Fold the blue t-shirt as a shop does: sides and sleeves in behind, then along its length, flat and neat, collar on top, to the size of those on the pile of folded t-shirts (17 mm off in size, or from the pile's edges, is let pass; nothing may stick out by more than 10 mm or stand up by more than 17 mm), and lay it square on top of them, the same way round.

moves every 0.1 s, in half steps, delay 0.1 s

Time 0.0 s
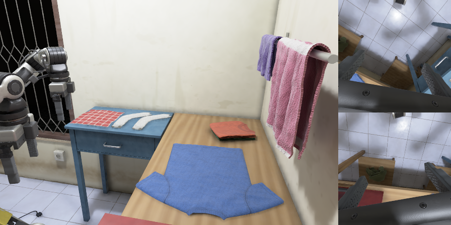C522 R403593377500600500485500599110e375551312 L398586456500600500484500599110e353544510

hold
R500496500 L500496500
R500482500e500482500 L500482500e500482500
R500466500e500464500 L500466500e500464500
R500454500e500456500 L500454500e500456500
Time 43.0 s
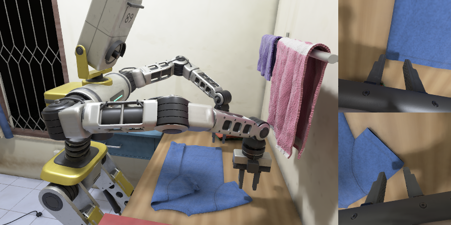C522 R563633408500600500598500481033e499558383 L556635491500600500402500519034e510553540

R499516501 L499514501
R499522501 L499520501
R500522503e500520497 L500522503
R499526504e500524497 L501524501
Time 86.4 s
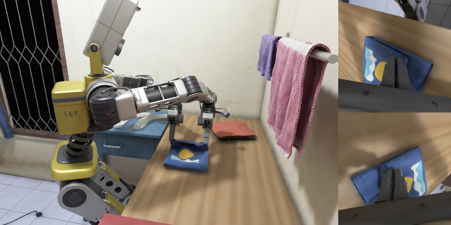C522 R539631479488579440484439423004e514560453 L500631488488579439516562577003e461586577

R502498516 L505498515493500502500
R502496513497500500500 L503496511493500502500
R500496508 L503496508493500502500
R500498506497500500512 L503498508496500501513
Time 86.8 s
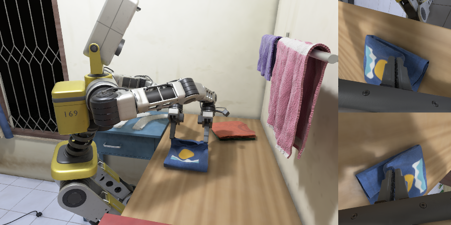C522 R539630482487577438485437424004e512563457 L501630491487576436515565574003e458587579

R501498504 L500498506497500500500
R503496503499500501522 L500496503497500500526
R501494501 L500494503500500500500
R500494503500500500503 L501494504
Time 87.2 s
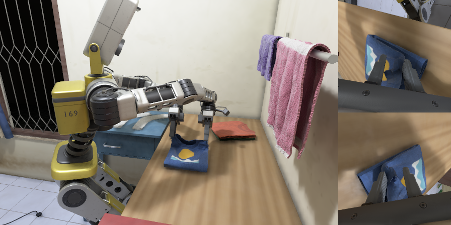C522 R540629483487577437485436425031e511564459 L501630493487574434514567573032e457587580

R502490510506500497500 L503490511504500499500
R503486517511500497500 L505486521507500498505
R505480521516500498500 L506480528510500498500
R505478524517500497505 L508476532510500498503
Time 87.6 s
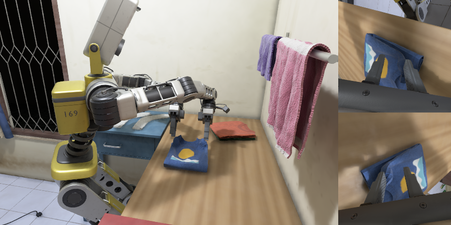C522 R540627485488580441484440421034e511562459 L502627496488577437515564575037e457585581

R505474521515500495500 L505474530508500500500
R503474517514500497500 L503474520510500498500
R503472508516500498500 L502474510514500497500
R500472500517500497503 L501472501521500495500
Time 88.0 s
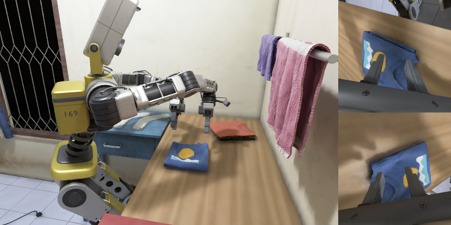C522 R541621490490587451483450415039e512556456 L503621501489582443516558580040e457580582

R499472496517500497500 L500472494524500495500
R500470494517500497500 L500470492524500495504
R500468492517500497500 L500468489524500495500e529454481
R500466489517500497500 L500466483524500495505
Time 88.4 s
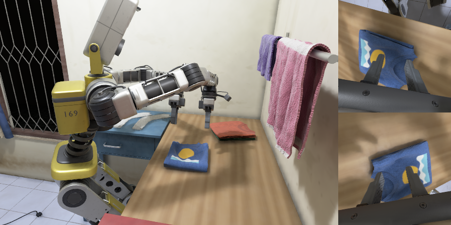C522 R541615489493593463482462409042e515548447 L503615500492591459517542589045e462573580

R498464484516500498500 L498466476523500497500
R498466482516500498503 L498466473521500495500
R498480487 L498480484
R499494496503500500500 L500494494504500499500
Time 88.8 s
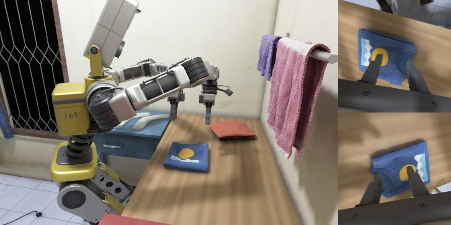C522 R540607485495597474481474405045e516541435 L502607495495597474519526595045e469563573

R499500501500500500500
hold
L500500500
R500502500
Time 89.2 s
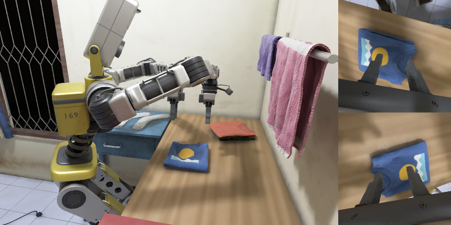C522 R540607485495597475481474405045e516540434 L502607495496597475519525595045e470561572

hold
hold
R500500500
Re503490500 L500500500499498501500e499492499
R500500494503500500500 L497500497500486503500
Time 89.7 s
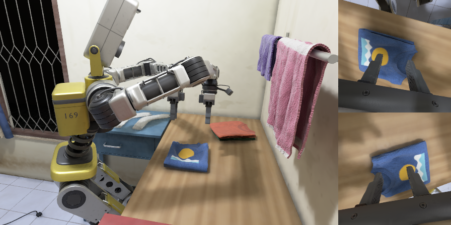C522 R540607485495597475481474405045e516540434 L502607495496597475519526595045e470562572

R501502490 L493502496503472503500
R500502489504500501500 L491502492504464504500
R500500489506500500500 L493500493501464504500
R500500489506500500500 L491500492501464504500
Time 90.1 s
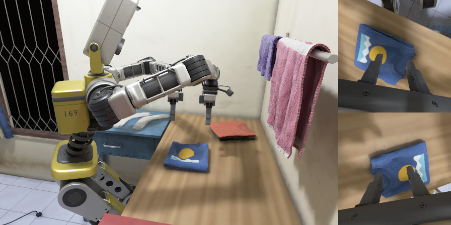C522 R540608484495597477481476405045e517539431 L501607494498597476500524597045e470559572

R500502489504500501497 L491502492503464506497
R498502487504500501500 L493502490503464506500
R498504487504500499500 L493502490503464503500
R500504489504500499500 L493502490503466503500
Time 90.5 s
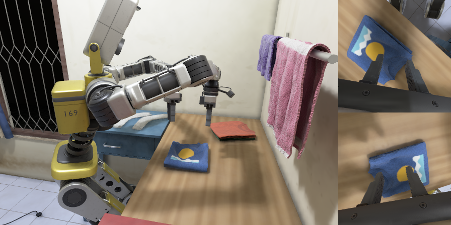C522 R540608481494598480481480404042e518538426 L500608492501597477473522594042e470558571

R500504489504500501500 L494502489501466504500
R498504487504500501500 L496504490501464504500
R498504487504500501500 L494504492503464506500
R498504487506500500500 L494502489503464506500e507482487
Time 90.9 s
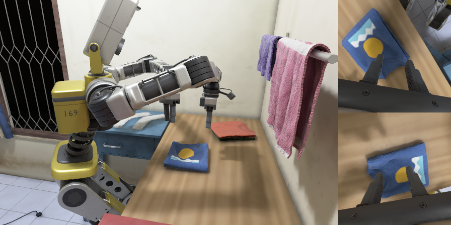C522 R540609478494599484481483403042e518538421 L498608490504598479448520583042e471556569

R498504487506500500500 L496502487503464503500
R498504487504500501500 L496504487503464503500
R498506490504500501497 L494504489501464504500
R498506487504500501497 L494504489501464504500
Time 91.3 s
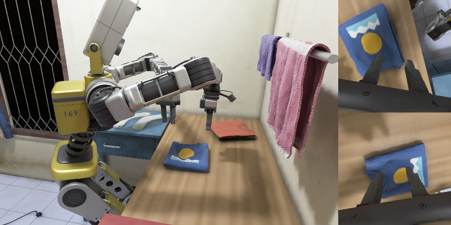C522 R540610475494599488481487403042e518539417 L497609488506598483427516566042e473553566

R498506487504502499500 L496504487501466504500
R498506487504500499500 L498506487503466506500
R498506487504500501500 L497506489504464504497
R497506486504500501500 L497504489503464503500
